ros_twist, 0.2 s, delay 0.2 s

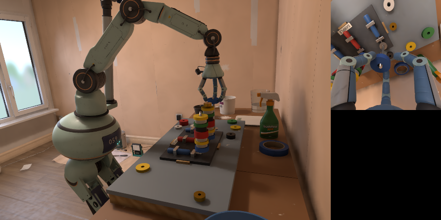R 530 134 989, 0 0 -100, 86 50 0, 49, tips 0 -34 147, 25 14 146, -30 18 147. Base. Camera 713 -817 1196, -39 88 -25, 92 38 -8

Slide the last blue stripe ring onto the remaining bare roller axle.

twist: {linear: {x: -0.005, y: -0.001, z: -0.129}, angular: {x: -0.84, y: 0.03, z: 0.00}}
gripper: {position: 0.048}
thumb: {thumb_x: 0.000, thumb_y: 0.000, thumb_z: 0.000}
index: {index_x: 0.000, index_y: 0.000, index_z: 0.000}
middle: {middle_x: 0.000, middle_y: 0.000, middle_z: 0.000}
cmd_vel: {linear: {x: 0.000, y: 0.000}, angular: {z: 0.00}}
